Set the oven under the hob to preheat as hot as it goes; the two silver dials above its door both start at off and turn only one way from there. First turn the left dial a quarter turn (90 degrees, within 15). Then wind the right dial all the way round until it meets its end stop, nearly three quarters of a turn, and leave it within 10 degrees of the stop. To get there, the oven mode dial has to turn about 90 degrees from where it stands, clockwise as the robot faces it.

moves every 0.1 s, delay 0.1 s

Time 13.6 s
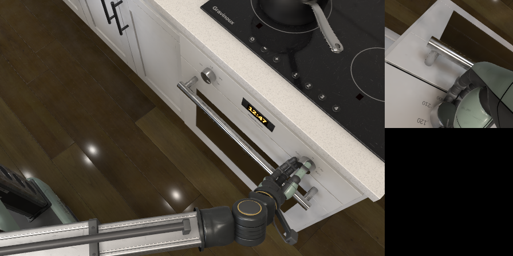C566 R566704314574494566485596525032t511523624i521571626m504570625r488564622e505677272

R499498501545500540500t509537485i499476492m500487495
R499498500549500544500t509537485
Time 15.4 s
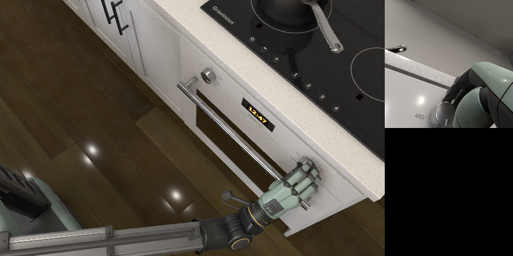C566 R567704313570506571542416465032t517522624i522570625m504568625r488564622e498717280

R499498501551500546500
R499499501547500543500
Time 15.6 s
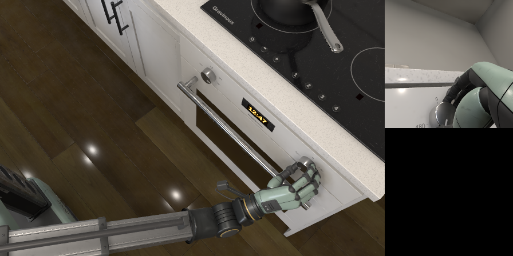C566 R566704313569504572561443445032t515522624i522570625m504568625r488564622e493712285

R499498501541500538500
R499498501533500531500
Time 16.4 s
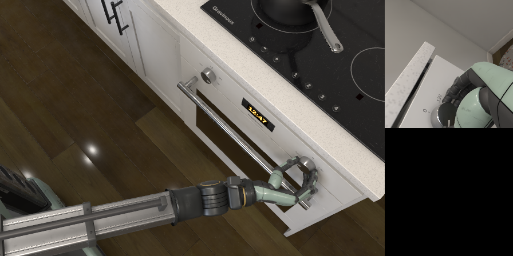C566 R566703314568498573572514432031t510523624i523570625m504570625r488564622e488698289

hold
hold
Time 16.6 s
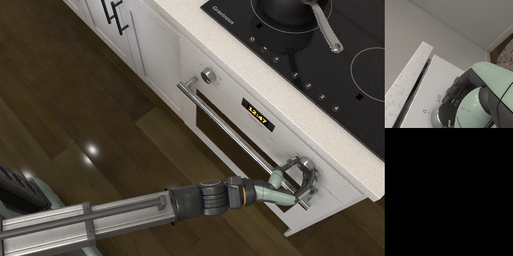C566 R566703314569499573572514432031t510523624i523570625m504570625r488564622e488697289

hold
R499499500t509520495i498488497m500493498
R499499499t499500500i500499500m500499500
R498499498t500499500i500501500m500501500r500501500
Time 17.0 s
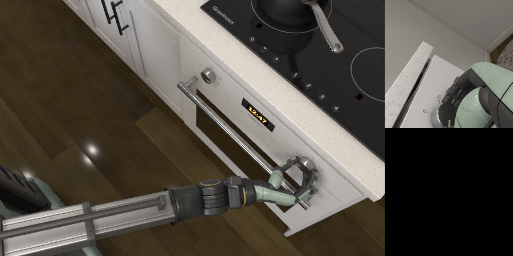C566 R566703314569499573572514432033t509523624i523570626m503571625r488564622e488697289

R497499497
R492499493t501500500i500501500r500502500
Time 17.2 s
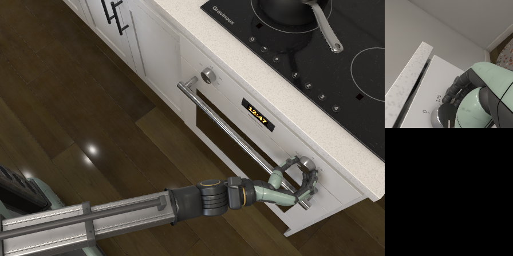C566 R566703313568499573572515433036t509521624i523572626m503572626r488565622e487697289

R486499487t500499500m500501500r500502500
R476499478t501495500i500504500m500504500r500505500
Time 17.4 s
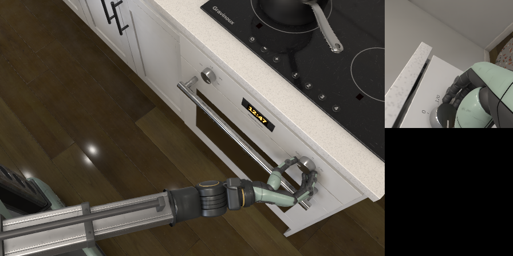C566 R564703312568499573572515433036t509521624i523573626m503572626r488566622e486697287

R468499470t503493500i499508499m500508499r500511500
R465499467t504492500i498509499m500510499r500512500
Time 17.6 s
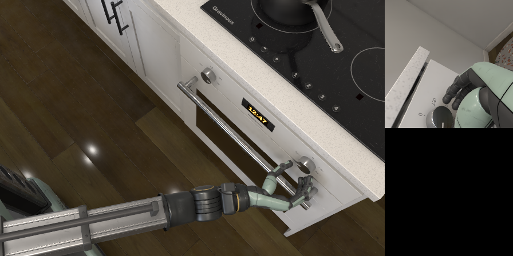C566 R558703306568499573572515433047t511516624i523578625m503578625r488573622e481697284

R467499468t504492500i498510500m500510500r500513500
R475499476t502491500i499510500m501510500r500513500
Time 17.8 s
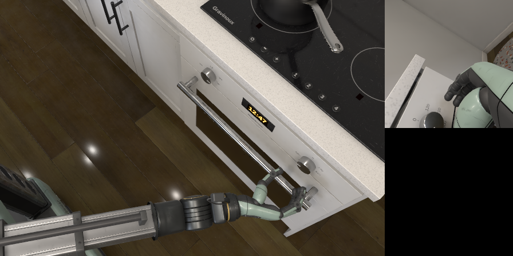C566 R554703303568499573572515433056t513512624i521583625m503583625r488579622e475697279

R483499484t501492500i500508500m501508500r500511500
Ri500504500m500504500
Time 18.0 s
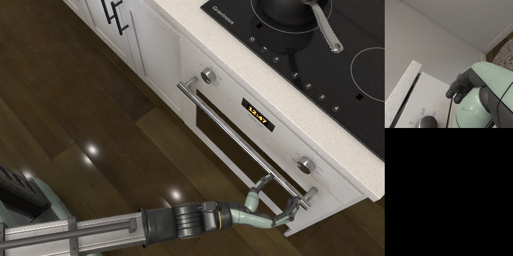C566 R551703299568499573572515433067t514507624i521589625m504589625r488587622e472697276

R496499496i500501500m500501500
Rt501499500i500499500m500499500
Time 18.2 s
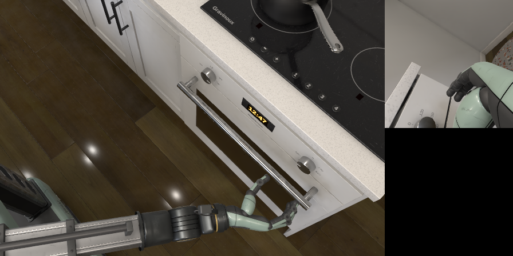C566 R550704299568499573572515433071t514505624i521590625m504590625r488590622e471697276

hold
hold
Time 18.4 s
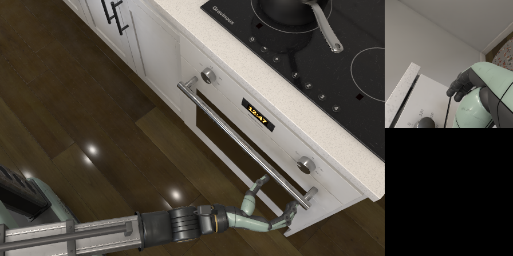C566 R550703298568499573572515433070t515504624i521589625m504589625r488590622e471697275

hold
hold
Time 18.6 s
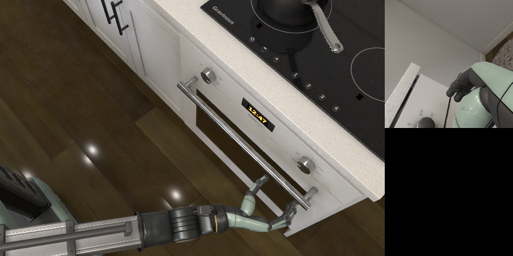C566 R550703298568499573572515433070t515504624i521589625m504589625r488590622e471697275

hold
hold
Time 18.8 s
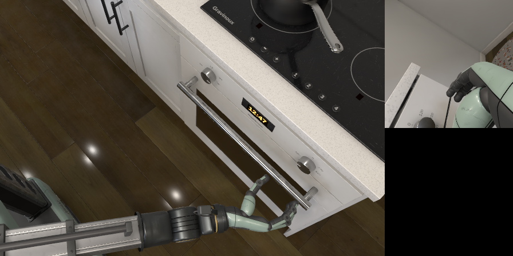C566 R550703298568499573572515433070t515504624i521589625m504589625r488590622e471697275

hold
hold
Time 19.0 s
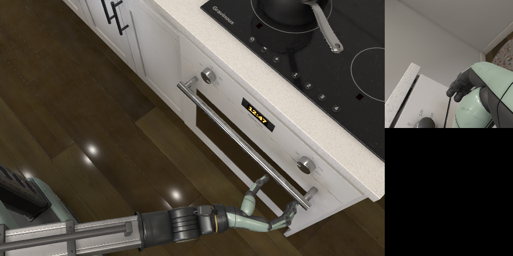C566 R550703298568499573572515433070t515504624i521589625m504589625r488590622e471697275

hold
hold
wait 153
done
